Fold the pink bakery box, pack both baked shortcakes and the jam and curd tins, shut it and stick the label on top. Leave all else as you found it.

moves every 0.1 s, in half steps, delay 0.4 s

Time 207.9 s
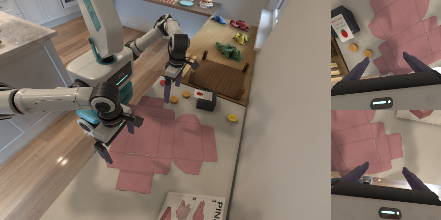C550 R470637318500600500457500410128e396581319 L521635394500600500457500410128e510582467

hold
R500496500 L500496500
R500486500e500486500 L500486500e500486500
R500474500e500472500 L500474500e500472500
R500462500e500462500 L500462500e500462500
R500454500e500458502 L500454500e498458498
R500450500e500456502 L500450500e498458498
R500452500e500458502 L500452500e498458498
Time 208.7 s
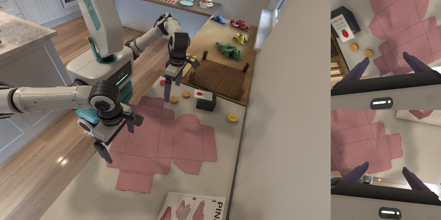C550 R470634318500600500457500410128e396578319 L521632394500600500457500410128e510579467

R500460500e500460500 L500460500e500460500
R500464500e500460498 L500464500e502460500
R500460500e500458500 L500460500e500458500
R500456500e500458500 L500456500e500458500
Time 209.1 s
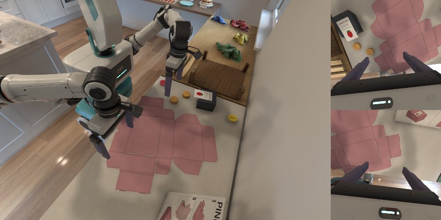C550 R470623318500600500457500410128e396569319 L521622394500600500457500410128e510569466

R500458500e500458500 L500458500e500458500
R500460500e500458500 L500460500e500458500
R500460500e500458500 L500460500e500458500
R500460500e500460500 L500460500e500460500
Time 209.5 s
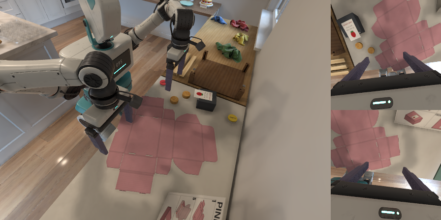C550 R470614318500600500457500410128e396560319 L521613394500600500457500410128e510560466

R500460500e500460500 L500460500e500460500
R500462500e500460498 L500462500e502460500
R500470500e498462496 L500470500e504460502
R500484500e498474496 L500484500e504474504
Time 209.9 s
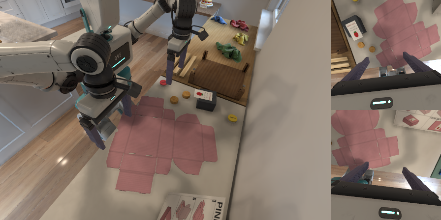C550 R470605318500600500457500410128e396551319 L521604394500600500457500410128e510551466

L500494500
hold
hold
hold
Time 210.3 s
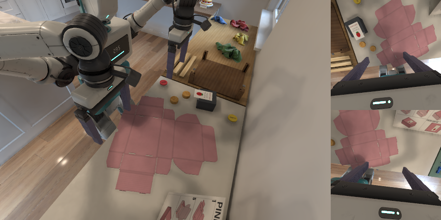C550 R470599318500600500457500410128e396544319 L521597394500600500457500410128e510545466

hold
R500498500 B500500501
B500500506
L500500500 B499500514
B498500524
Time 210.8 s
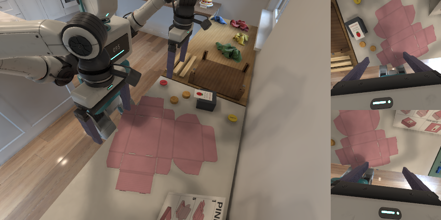C550 R470599318500600500457500410128e396543319 L521597394500600500457500410128e510543467

L500500502 B497500532
R502500502 B497500540
B496500547
B496500554
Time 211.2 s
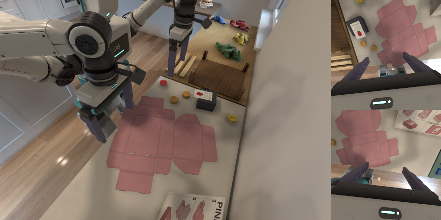C550 R474599320500600500460500408128e400543318 L522597398500600500461500408128e509543471

L500500502 B495500560
B495499565
B494499570
B494500575
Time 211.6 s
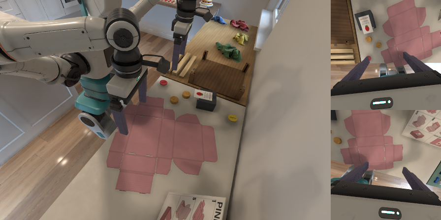C550 R489599330500600500474500404128e415543317 L525597413500600500474500403128e501543484

R500498502 B494500578
B494499580
L500498502 B494499581
B494500581
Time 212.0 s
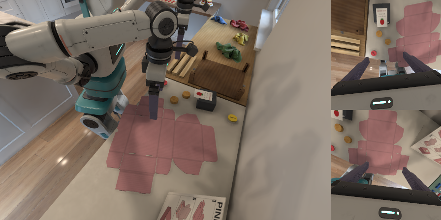C550 R504599345500600500492500400128e432543319 L525597434500600500492500400128e491543496

R500500500 B494500581
B494500580
B494499578
L500500498 B494499574
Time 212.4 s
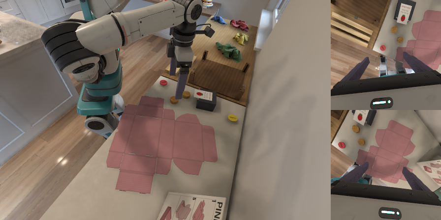C550 R523599373500600500519500402128e463543329 L518597464500600500519500402128e466543517

B494500570
B495500565
B495500560
B496500554
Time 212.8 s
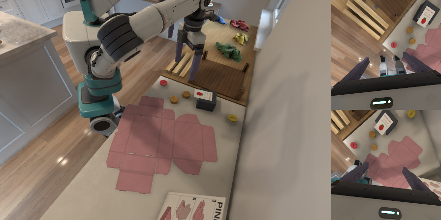C550 R532599401500600500542500409128e484543344 L506597488500600500542500409128e443543526

L500500498 B496500547
R500500498 B497499539
L502500498 B498500531
B499500523
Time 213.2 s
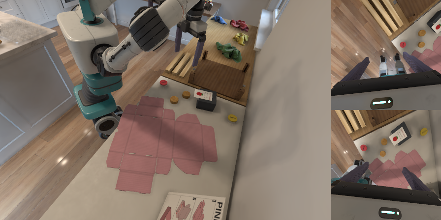C550 R534599421500600500557500418128e495543355 L494597502500600500557500418128e427543529

B499500515
R500500498
B493500501
B482500499
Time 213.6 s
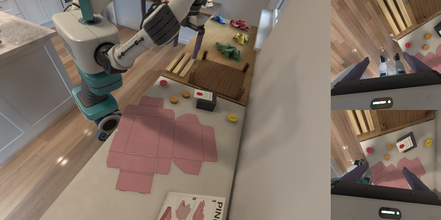C550 R534599435500600500566500425128e504543367 L484597511500600500566500425128e413543530

L498498496 B468500500
B456500500
B447500500
B441500500
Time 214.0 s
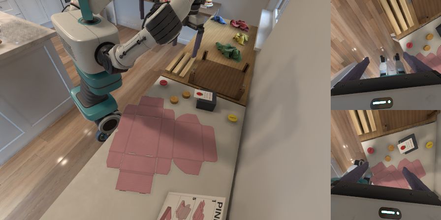C550 R532599434500600500567500426128e502543365 L482598510500600500567500426128e409543528

B438500500
B439500500
B444500500
B451500500
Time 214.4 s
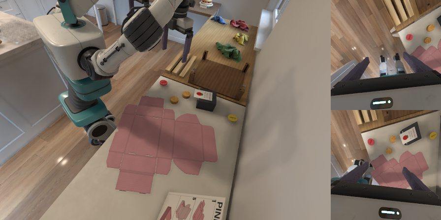C550 R515599419500600500567500426128e486543350 L465597495500600500567500426128e393543513

B461500500
B473500500
B487500500
R504502504 B497500497
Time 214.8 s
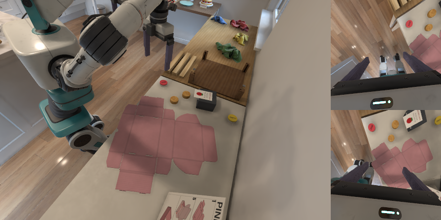C550 R496598402500600500567500426128e467543334 L446597478500600500567500426128e375543496

B502500490
B502500480
B501500470
R500500496 B501500461
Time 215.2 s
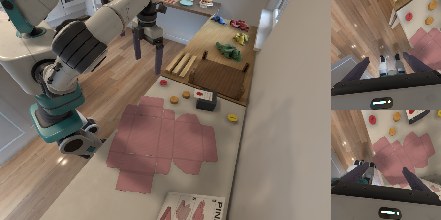C550 R490598396500600500567500425128e461543328 L441597473500600500567500425128e369543491

L502500498 B502500453
B502500445
R500500498 B502500438
B503500432
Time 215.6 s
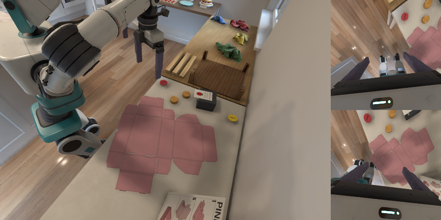C550 R491599388500600500561500421128e458543324 L446597468500600500561500421128e375543491

B503499427
B504499423
L500500498 B504500421
B504500420
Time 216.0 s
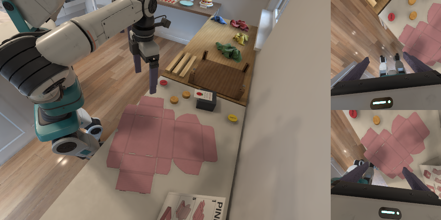C550 R489599367500600500547500412128e446543310 L459597453500600500547500412128e391543488

B503500421
B503500422
B503500425
B504500428
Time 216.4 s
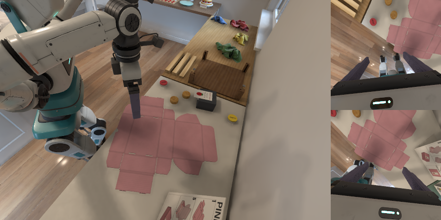C550 R479599335500600500521500402128e420543290 L473597426500600500522500402128e419543477

B504500434
B503499440
B502499447
B502500455
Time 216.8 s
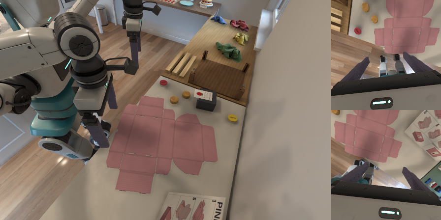C550 R463599312500600500498500400128e395543281 L478597401500600500499500400128e438543463

B502500464
R502500504 L502500504 B501500474
R502500502 B500500483
R502500502 L500500502
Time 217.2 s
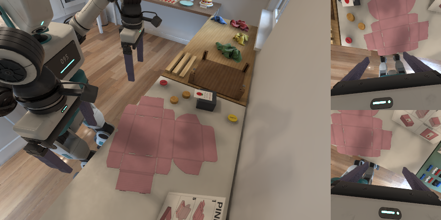C550 R450599298500600500483500401128e381543278 L479597384500600500484500401128e447543453

hold
hold
hold
hold
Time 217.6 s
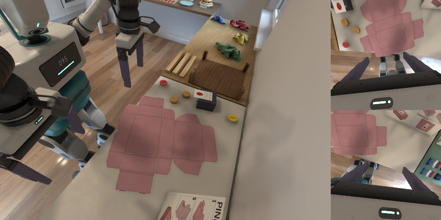C550 R444599293500600500476500403128e371543278 L478597377500600500477500403128e453543446

hold
L500502498
L495504492496498502500
L490506483492496505500
L484508475487496509500
L477512466483494514500e507506507
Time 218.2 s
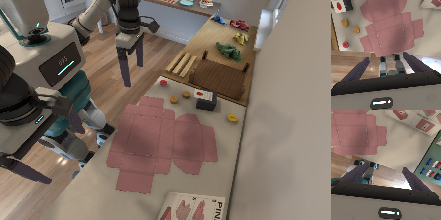C550 R444599293500600500477500403128e371543278 L478597377500600500477500403128e453544446

L472512458479490516500e507506507
L467510449476486518500e511512509
L461506441472484525500e515516511
L454502434471482531500e515518513
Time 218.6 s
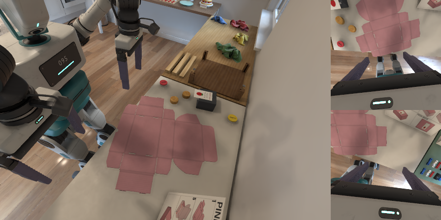C550 R444599293500600500477500403128e371543278 L476599373495600492480492402128e454545447

L451494430469476535500e516520517
L449482426467472539500e518522518
L453470426466468545500e518524522
L459458425467464553500e518528522
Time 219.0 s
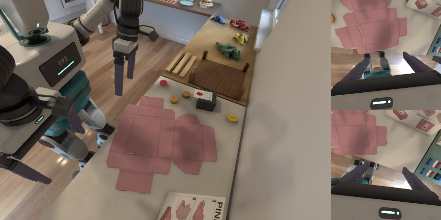C550 R444599293500600500477500403128e371543278 L468601361481594473493471404128e456548450

L467448427467458559500e518530524
L480438432470454565500e518532526
L497432440472452573500e520536526
L517430448475450579500e519538528
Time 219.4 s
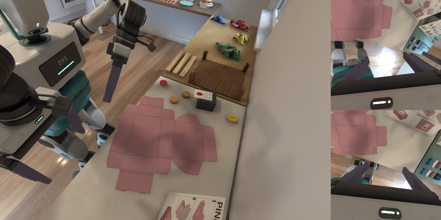C550 R444599293500600500477500403128e371543278 L457596345464575445526452416128e460553453

L540434458479448582500e517538529
L561444468484446588500e517540529
L580460479486444594500e514540527
L597480489491442597500
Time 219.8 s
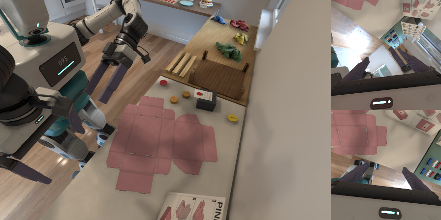C550 R444599293500600500477500403128e371543278 L454584332458545421569459440128e463558457

L608502500495442603500
L609522510497444605500
L606542518500442608500
L597560527500442610500
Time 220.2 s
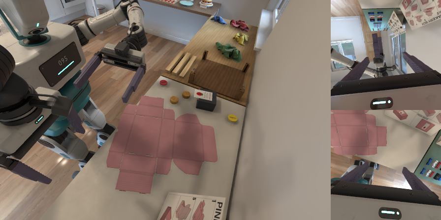C550 R444599293500600500477500403128e371543278 L469572324482507402596521484128e467568465

L586574536500440610500
L577586547500438610500
L563592557498436609500e504508496
L552596570497432605500e502504498
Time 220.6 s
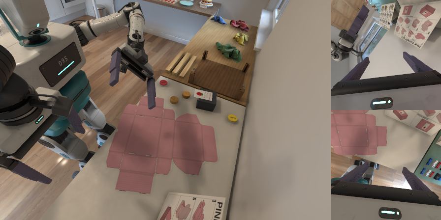C550 R444599293500600500477500403128e371543278 L492578327521507403549585517128e468573467

L543592580497428597500
L534588589498426591500
L525586598497424583500
L515580603499422574500
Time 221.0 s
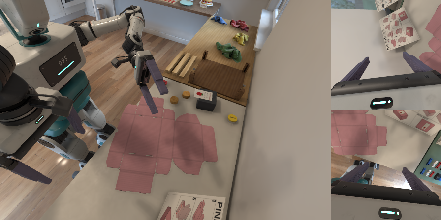C550 R444599293500600500477500403128e371543278 L508597338547536419461590517128e469576468

L506574608500424568500e503518508
L500568608504426562500e501524516
L492562607505428558500e501524514
L485554602507432552500e499518514
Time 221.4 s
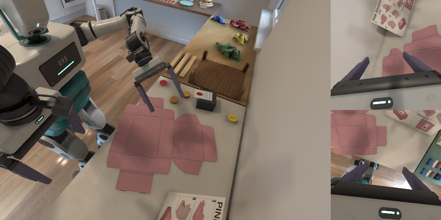C550 R444599293500600500477500403128e371543278 L514616358550568446414545477128e469578469

L478546594508438545500e498516518
L476536587510442539500e499516512
L475528579511448533500e499518512
L474524571511454529500
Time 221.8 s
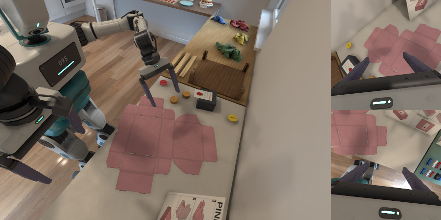C550 R444599293500600500477500403128e371543278 L513631382536589472428507431128e469583473

L473518561510460525500
L476514550510468523500
L480510540510474517500e500514504
L485506530507480513500e499512506
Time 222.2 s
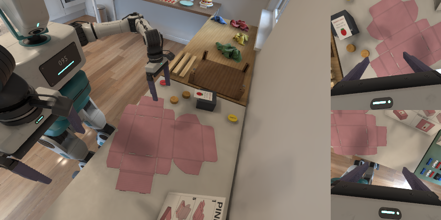C550 R444599293500600500477500403128e371543278 L507638400517598489462496407128e469587477

L490504521505488510500
L495502512503494506500
hold
hold
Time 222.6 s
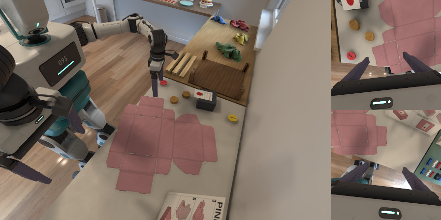C550 R444599293500600500477500403128e371543278 L502641410503600498486499401128e468589478

hold
hold
R500502500502502500500
R500502502504506498500
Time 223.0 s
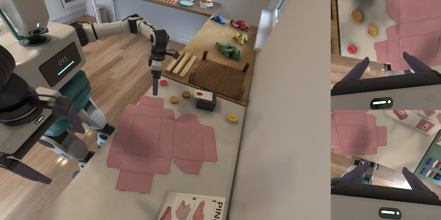C550 R444599293500600500477500403128e371543278 L501641413500600500490500400128e468589479

R502504502508510495500
R502506502511514493500e483508491
R504508504515518493500
R507508505519520490500e475512490
R509508507523524490500e471516489
R511506509527530488500e468520485
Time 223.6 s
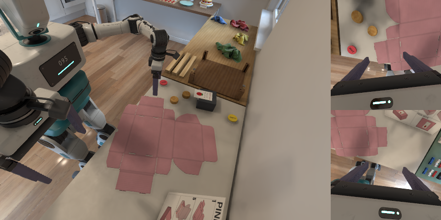C550 R444599293502600503473504404128e370544277 L501641413500600500490500401128e468589478

R513506511531534487500e466526481
R515504513537536489500e466532479
R522500516541538488500e466538479
R528496518547542490500e466542479
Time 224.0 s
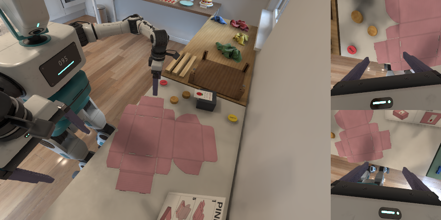C550 R446601295512598519456522413128e363548274 L501642413500600500490500401128e468589479

R530494517551544491500e466546479
R534488517558544493500e468552477
R540482518564544494500e472560476
R544478518570544498500e478564478
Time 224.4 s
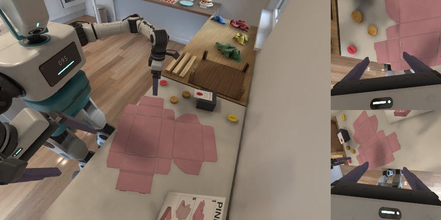C550 R450601298529587540438549439128e356556269 L501642413500600500490500401128e468589479

R548472518577544503500
R552464517585544508500
R560452517600542515500e500582478
R567436512615540524500e510586479
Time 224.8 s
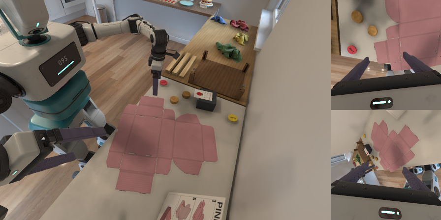C550 R458598302550561561428569490128e350569264 L501642412500600500490500401128e468589479

R566426502621532531500e519574484
R559420487622524535500
R550424473616518536500
R543430460612512536500
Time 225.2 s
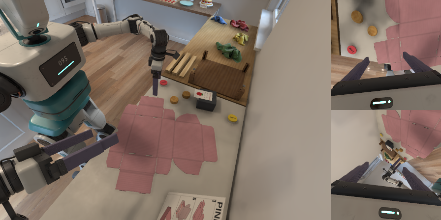C550 R468591305567525570429551549128e349581260 L501641413500600500490500401128e468589479

R536442451610506538500
R533456445608502538500
R529468447608498538500
R528482451608494538500
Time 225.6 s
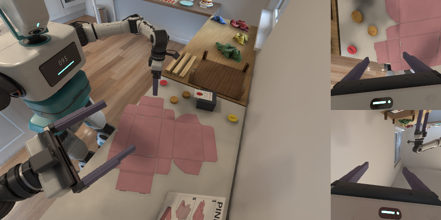C550 R481575303579484559439471574128e353593258 L501641413500600500490500401128e468589479

R524500458606490541500
R523516466606488543500
R520530478608486544500
R517544490609482548500e514528501
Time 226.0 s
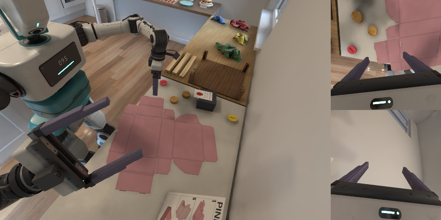C550 R488565292588469536460411523128e356597258 L501641413500600500490500401128e468589479

R516560501609480552500
R516578517612480560500
R519608530609478570500
R524628540591480572500
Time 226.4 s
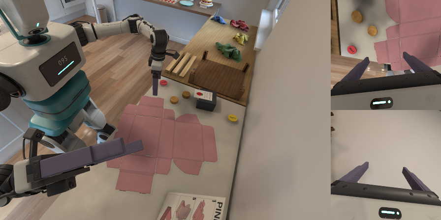C550 R494569285595479521497423436128e359604258 L501641413500600500490500401128e468589479

R528636548564484568500e561540507
R531630549538486563500e569528508
R525618552519486556500e575518511
R519608555509488553500e576510513
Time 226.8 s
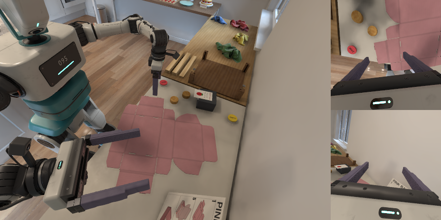C550 R498589289595506530530501405128e366613258 L501641413500600500490500401128e468589478

R511598555503488552500e576498513
R503588554499488550500e576488515
R496578549492490547500e572482518
R489568539488492545500e566476518
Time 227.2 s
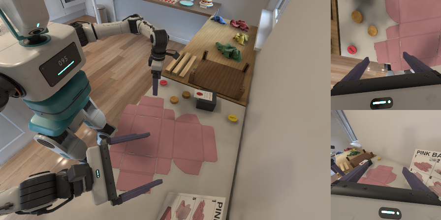C550 R504616301581538545530540413128e381617261 L501641412500600500490500401128e468589478

R485558530486494543500e566470520
R482546520482496542500e560464521
R479536510479496538500e558462523
R478526502477498534500e550466524
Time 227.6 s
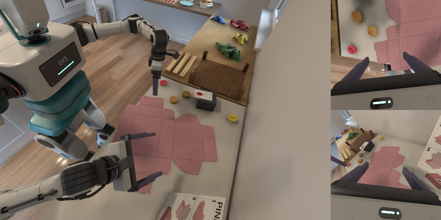C550 R504635312558565550520547414128e397614265 L501641412500600500490500401128e468589478

R477518494475502530500e544462522
R479510486474504528500e540460522
R480502482476504526500e536460523
R482496478478506522500e528464520
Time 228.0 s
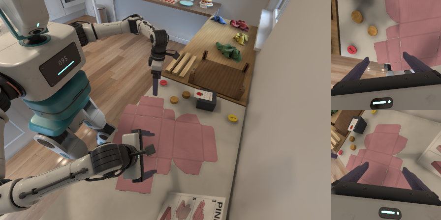C550 R500644316533585540509540409128e409606269 L501641413500600500490500401128e468589478

R482492478478506518500e524466518 Le500500500
R484490477479506516500e522468518
R488488479481506514500e518472516
R490486481485506511500e511476513
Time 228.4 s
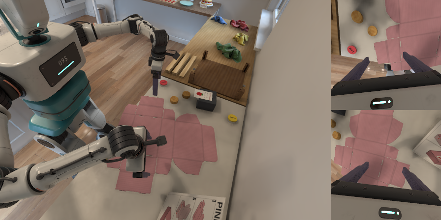C550 R496646313517595525501525403128e415600273 L501641413500600500490500401128e468589478

R490488483487504509500e509478511
R491490487489504507500
R495492492492504505500
R498496496
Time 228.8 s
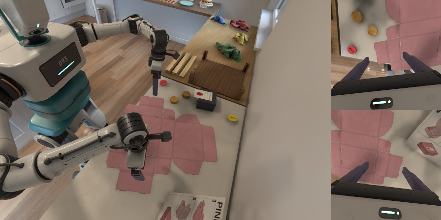C550 R492643307505600507493508400128e420591277 L501641412500600500490500401128e468589478

hold
hold
hold
R524542496500500500460 L524540498500498500460
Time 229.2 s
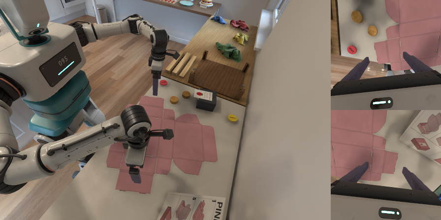C550 R491641305500600500490500400128e422589279 L501641413500600500490500401128e468589478

R550582493500500500460 L550582495500498500460
R562602492500500500460 L562602494500500500460
R562598492 L560598495500500500460
R560594493498500498460 L558594495500500498460
R556588493498500498460 L556588495500500498460
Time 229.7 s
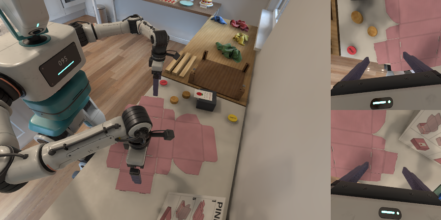C550 R494647304500600500490500400128e425593282 L504647412500600500491500400128e469593477

R536556497500500498460 L536556499500500498460
R514520499500498498460 L512520499500500498460
R502500500500498498460 L500498500500500496460
R500498500500500498467 L500498500
